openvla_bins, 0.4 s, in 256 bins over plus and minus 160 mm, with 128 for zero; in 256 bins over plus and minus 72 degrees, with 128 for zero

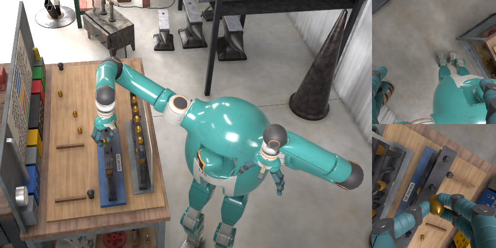R -318 67 1651, -14 72 68, -75 37 -55, 8, tips 0 -12 143, 12 12 145, -12 13 145. L 255 194 1435, -6 68 74, -89 -37 27, 126, tips 0 75 145, 12 -74 147, -12 -74 147. Base. Camera 2446, 6 -68 -73

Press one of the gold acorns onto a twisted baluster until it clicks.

134 140 133 128 129 127 0 128 128 128 128 128 128 128 128 128 128 128 128 128 128 128 255 128 128 128 128 128 128 128 128 128 128 128 128
